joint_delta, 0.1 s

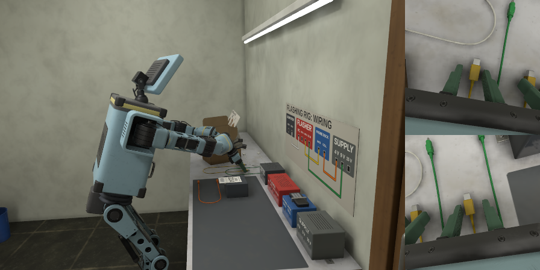R joints 89 -6 -84 43 -141 70 78, 671 -13 19, 50 -16 -85, -34 -94 -2, 37. L joints 90 13 -83 50 -119 49 24, 713 100 15, 49 -18 -85, -33 -94 0, 37. Torso joints 457. Base. Camera -159 -1515 647, 34 91 -23, 93 -36 -6

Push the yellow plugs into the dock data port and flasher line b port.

R500489501472502486488500 L496482503461511488475500 B500500500
